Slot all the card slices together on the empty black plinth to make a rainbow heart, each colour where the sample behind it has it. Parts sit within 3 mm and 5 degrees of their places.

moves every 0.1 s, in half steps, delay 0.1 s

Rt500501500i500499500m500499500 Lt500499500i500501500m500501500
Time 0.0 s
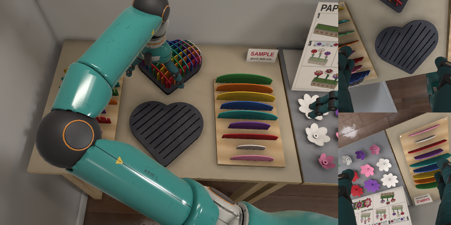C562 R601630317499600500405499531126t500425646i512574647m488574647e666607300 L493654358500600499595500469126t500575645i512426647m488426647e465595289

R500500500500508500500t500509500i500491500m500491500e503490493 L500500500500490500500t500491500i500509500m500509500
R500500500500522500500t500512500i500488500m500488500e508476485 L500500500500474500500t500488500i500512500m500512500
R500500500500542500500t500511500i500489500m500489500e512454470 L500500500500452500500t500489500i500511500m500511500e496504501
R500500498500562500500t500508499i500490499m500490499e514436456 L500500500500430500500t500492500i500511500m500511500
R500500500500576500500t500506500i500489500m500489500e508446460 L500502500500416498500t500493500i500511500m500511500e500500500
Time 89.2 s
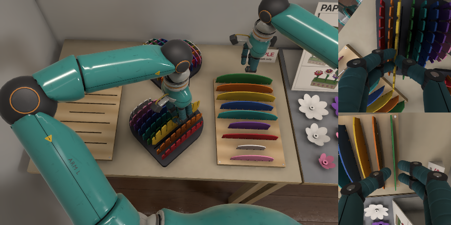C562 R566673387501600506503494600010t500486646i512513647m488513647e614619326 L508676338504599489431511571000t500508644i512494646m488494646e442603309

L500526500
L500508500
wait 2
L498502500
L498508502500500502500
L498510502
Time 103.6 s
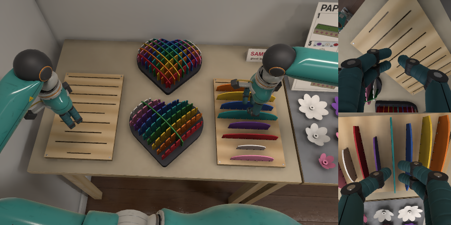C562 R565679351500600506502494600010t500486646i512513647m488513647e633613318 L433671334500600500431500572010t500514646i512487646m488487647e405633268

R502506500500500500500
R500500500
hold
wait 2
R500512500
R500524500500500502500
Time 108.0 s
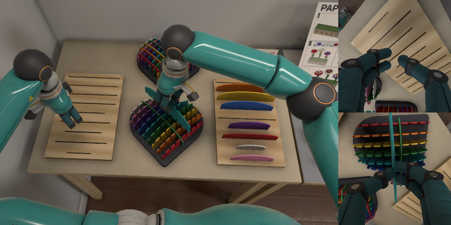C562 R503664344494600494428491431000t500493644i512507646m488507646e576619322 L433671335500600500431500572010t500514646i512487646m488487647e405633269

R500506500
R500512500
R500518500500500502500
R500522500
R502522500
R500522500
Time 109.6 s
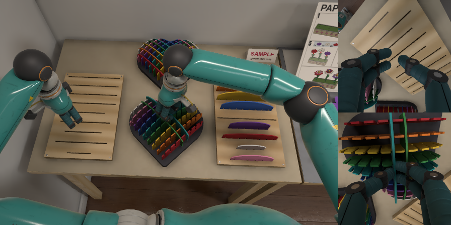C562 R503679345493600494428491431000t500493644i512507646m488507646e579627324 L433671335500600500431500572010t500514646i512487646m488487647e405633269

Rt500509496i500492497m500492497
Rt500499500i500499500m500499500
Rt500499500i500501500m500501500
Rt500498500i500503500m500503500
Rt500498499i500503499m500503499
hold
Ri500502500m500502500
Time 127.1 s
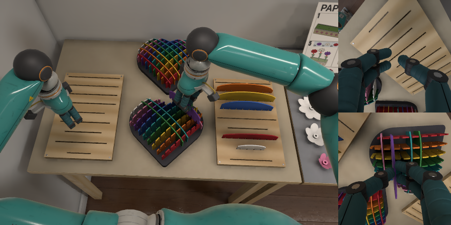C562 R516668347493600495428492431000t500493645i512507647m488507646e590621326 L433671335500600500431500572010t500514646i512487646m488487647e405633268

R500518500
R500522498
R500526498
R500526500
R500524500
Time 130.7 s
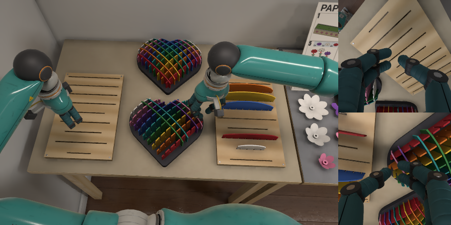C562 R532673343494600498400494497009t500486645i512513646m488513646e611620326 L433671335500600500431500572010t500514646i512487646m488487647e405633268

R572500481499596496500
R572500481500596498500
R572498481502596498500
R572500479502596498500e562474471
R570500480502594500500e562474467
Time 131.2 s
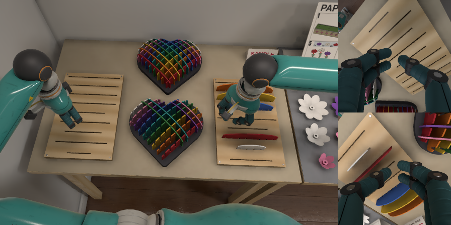C562 R555673337497600504445496583009t500486645i512513646m488513646e630613320 L433671335500600500431500572010t500514646i512487646m488487647e405633268

R568504482502592500500e560482467
R557522486502576500500e543492476
R541540490502554500500e529508488
R521550495500530500500e516520500
R506548497
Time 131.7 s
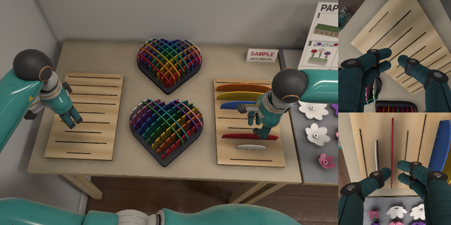C562 R568681334500600506502494600009t500486645i512513646m488513646e641613315 L433671335500600500431500572010t500514646i512487646m488487647e405633268

R500530500
R500510500
hold
hold
R500508500
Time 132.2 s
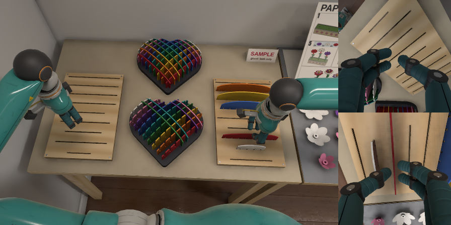C562 R568685333500600506503494600009t500486645i512513646m488513646e641615315 L433671335500600500431500572010t500514646i512487646m488487647e405633268

R500518500502500502500
R500520500
R500516500
R498514500
R498514498
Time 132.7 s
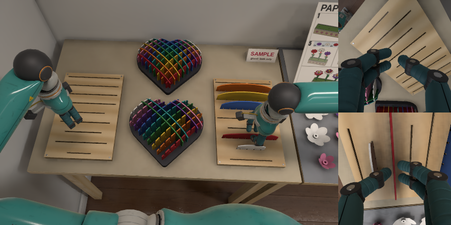C562 R568689334499600507503493600009t500486645i512513646m488513646e641617316 L433671335500600500431500572010t500514646i512487646m488487647e405633268

R500508500
hold
R500500500
hold
Rt500503500i500496500m500497500
Rt500504500i500495500m500496500
Rm500496500
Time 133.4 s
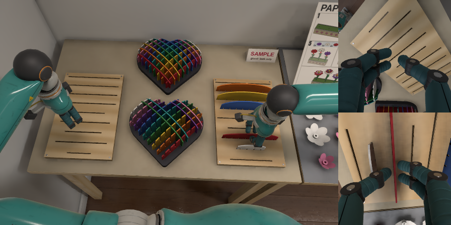C562 R568690333499600507503493600007t500488645i512511647m488512646e641618316 L433671335500600500431500572010t500514646i512487646m488487647e405633268

Rt500504500i500495500m500495500
Rt500504500i500495500m500495500
Rt500499500i500499500m500495500
Rt500507497i500494497m500495498
Rt500515492i500489494m500490494
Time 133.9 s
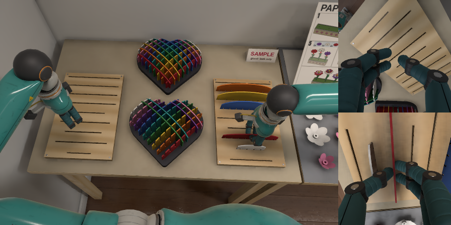C562 R568690333499600507503493600001t500490646i512507647m488507647e641618316 L433671335500600500431500572010t500514646i512487646m488487647e405633268

Rt500521489i500484492m500486492
hold
R500498500m500486493
R500482500
R500462500
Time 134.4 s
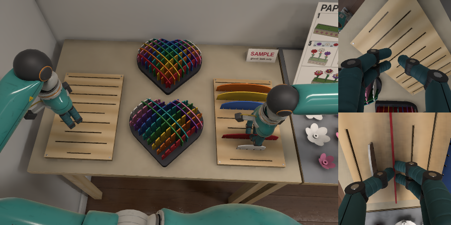C562 R568690333499600507503493600000t500492645i512506646m488506646e641617316 L433671335500600500431500572010t500514646i512487646m488487647e405633268

R500434500
R498414502500496500500e497454482
R478414501500482500500
R453430499500462500500
R423460497500436500500
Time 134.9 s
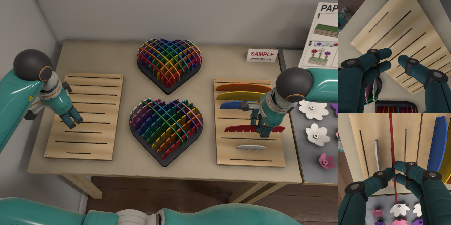C562 R564670333498600507493493599000t500492645i512506646m488506646e637608314 L433671334500600500431500572010t500514646i512487646m488487647e405633268

R398486497500416500500
R388498496500406500500e405512538
R388502496500404500500e401512531
R388500496500406502500
R388500496500406502500
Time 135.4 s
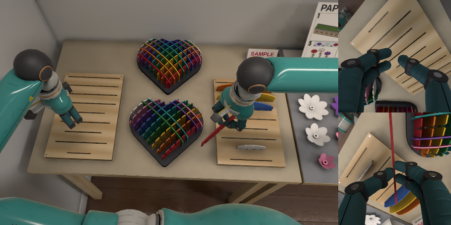C562 R536667332494600504422493562000t500492645i512506646m488506646e611611324 L433671335500600500431499572010t500514646i512487646m488487647e405633269

R388502496500404502500
R386500496500404502500
R386500496502406502500e385516488
R388500496502406502500e383514477
R394506497500406502500e388520468
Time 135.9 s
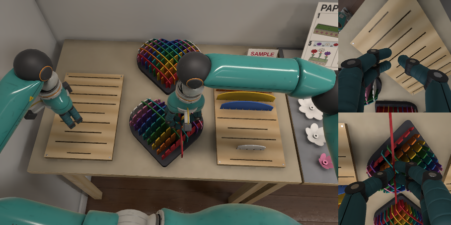C562 R504667331493600497403493477000t500492645i512506646m488506646e579618323 L433671335500600500431499572010t500514646i512487646m488487647e405633269

R407514497501414504500e394518463
R437526497502446502500e433522471
R469536498502478502500e468520488
R490524501e494510499
Re500504502
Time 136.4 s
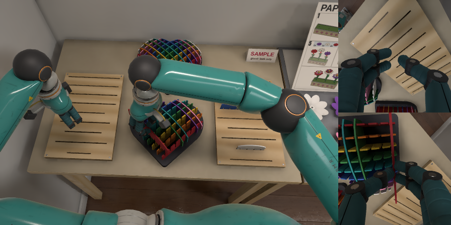C562 R487674330494600494428492431000t500492645i512506646m488506646e563623317 L433671335500600500431500572010t500514646i512487646m488487647e405634269

R500498502 Le499494496
hold
hold
hold
hold
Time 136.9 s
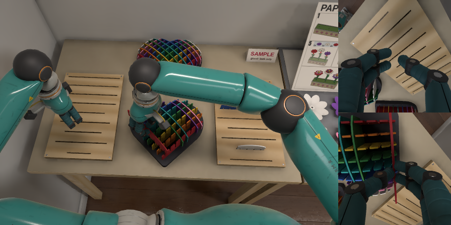C562 R487673330494600494428492431000t500492645i512506646m488506646e563623317 L433671335500600500431500572010t500514646i512487646m488487647e405633268

R500506498
R500514498502500498500
R500520498
R500524498500500500500
R500524500
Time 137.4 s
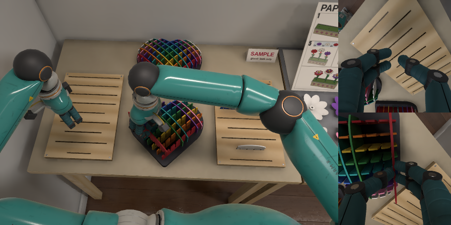C562 R487678330495600495428493431000t500492645i512506646m488506646e563625317 L433671335500600500431500572010t500514646i512487646m488487647e405633268

R500524502
R500524500
R500522498
R500514498
R500508500
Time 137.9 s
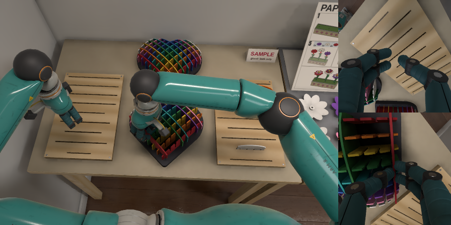C562 R487683330495600495428493431000t500492645i512506646m488506646e563628318 L433671335500600500431500572010t500514646i512487646m488487647e405633268

hold
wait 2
Rt500510496i500492497m500493497
Rt500501500i500499500m500499500
Rt500498500i500501500m500501500
Rt500498500i500503500m500503500
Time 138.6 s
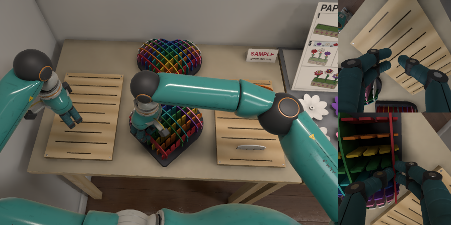C562 R487684330495600495428493431000t500490645i512508647m488508647e563629318 L433671335500600500431500572010t500514646i512487646m488487647e405633268

Rt500497499i500503499m500503499
hold
Ri500503500m500502500
Rt500499500i500503500m500502500
Rt500499501m500502501
Rt500499501
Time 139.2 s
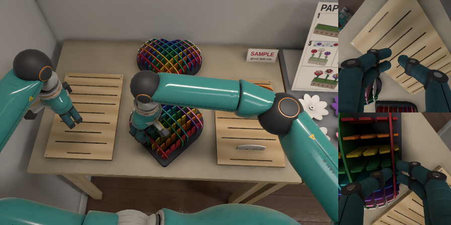C562 R487684330495600495428493431007t500487645i512512646m488511646e563629318 L433671335500600500431500572010t500514646i512487646m488487647e405633268

hold
Rm500501500
hold
R500488500
R500466500
R518452512500516498500
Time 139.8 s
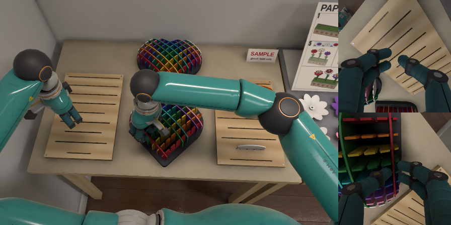C562 R487680330495600495428493431009t500486646i512513646m488513646e563627318 L433671335500600500431500572010t500514646i512487646m488487647e405633268

R549454529500542498500
R580468549501566496500
R602488562501584496500e592480533
R611498567499592496500e601480528
R611500567499594496500
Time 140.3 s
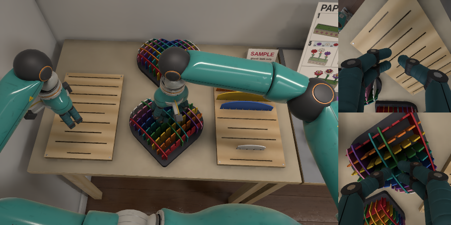C562 R509673343495600499401495489009t500486646i512513646m488513646e584621325 L433671335500600500431500572010t500514646i512487646m488487647e405633268

R609500565499594496500
R611502567501596496500
R611500567502596498500e581490502
R611500567502594498500e574490497
R609500567504594499500e570492494
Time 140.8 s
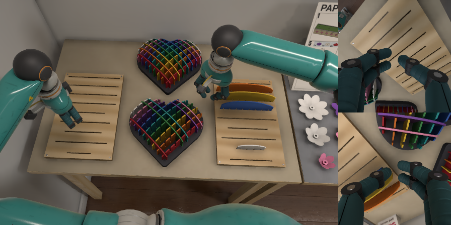C562 R540673362498600502430497572009t500486646i512513646m488513646e608619326 L433670335500600500431500572010t500514646i512487646m488487647e405633268

R609502567504594499500e564498493
R604504562504588501500e557500492
R591516553504580501500e546506493
R564530539502558500500e530512496
R531542520502526500500e514518502
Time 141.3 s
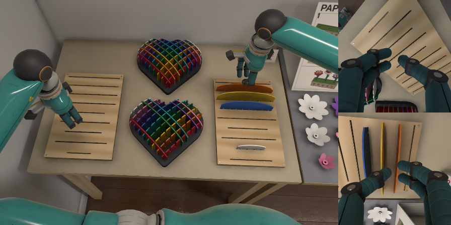C562 R566677378500600506500494600009t500486646i512513646m488513646e622620325 L433670335500600500431500572010t500514646i512487646m488487647e405633268

R509538505
R500520500500500500500
hold
hold
R500512498
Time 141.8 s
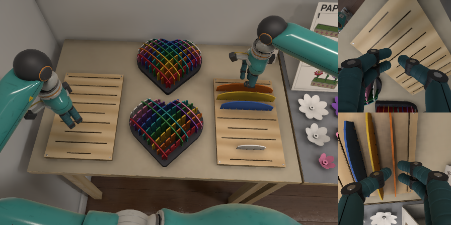C562 R567682378500600506503494600009t500486646i512513646m488513646e623622325 L433671335500600500431500572010t500514646i512487646m488487647e405633268

R500524498502500502500
R502526500
R502522500
R500512500
hold
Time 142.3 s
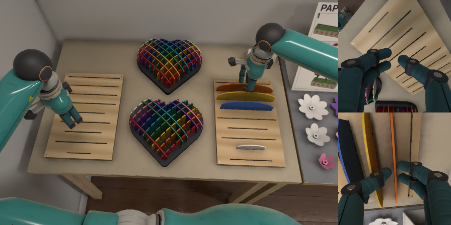C562 R567687378499600507503493600009t500486646i512513646m488513646e624625325 L433671335500600500431500572010t500514646i512487646m488487647e405633268

hold
Rt500504500i500497500m500496500
Rt500505500i500496500m500495500
Rt500505500
Rt500505500i500496500m500495500
Rt500501500i500496500m500495500
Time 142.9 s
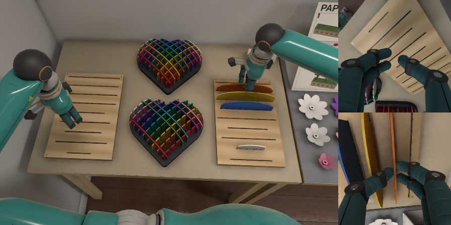C562 R567687378499600507503493600000t500491646i512509647m488509647e624625325 L433671335500600500431500572010t500514646i512487646m488487647e405633268

Rt500501500i500501500m500499500
R500498500t500509496i500495498m500494497
R500484500t500517491i500490495m500489494
R500464502t500522487i500485492m500484491
R500436500t500520489
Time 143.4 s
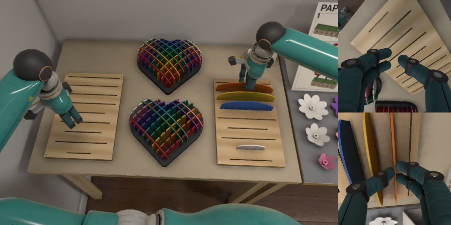C562 R567683378499600507503493600000t500493645i512508646m488508646e624623325 L433671335500600500431500572010t500514646i512487646m488487647e405633268

R496416499500496500500i500485493m500484492e491458491
R480414491500482500500e479452493
R460426477500466500500
R431456459500440500500
R407488447500418500500
